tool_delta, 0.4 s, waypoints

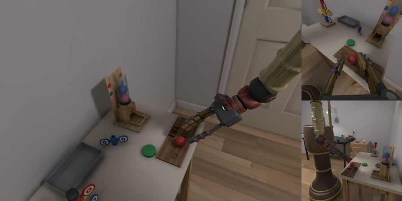R 111 585 481, -77 63 -5, -17 -13 98, 48. Camera 667, -4 66 75, 100 7 0

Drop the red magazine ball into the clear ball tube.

R480499549499500500500
